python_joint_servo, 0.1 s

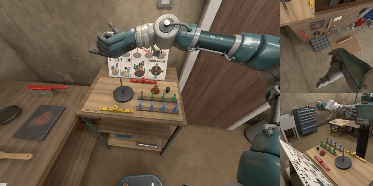R joints 109 45 -95 109 -24 21 8, 531 96 1228, 64 75 17, -60 63 -50, 72, tips 15 -12 123, 15 106 124, 6 44 75, -10 40 67, -21 39 60. Torso joints 656. Camera 132 -9 1375, 66 -5 -75, -8 -100 0
arm.servo_j([1.898, 0.777, -1.656, 1.908, -0.419, 0.365, 0.135])
arm.gripper.move(0.072)
arm.move_thumb(0.015, -0.012, 0.123)
arm.move_index(0.015, 0.106, 0.124)
arm.move_middle(0.006, 0.044, 0.075)
arm.move_ring(-0.010, 0.040, 0.067)
arm.move_little(-0.021, 0.039, 0.060)
torso.move(0.656)

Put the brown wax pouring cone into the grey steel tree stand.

arm.servo_j([1.822, 0.834, -1.553, 1.947, -0.132, 0.085, 0.355])
arm.move_index(0.016, 0.106, 0.124)
arm.move_middle(0.006, 0.043, 0.075)
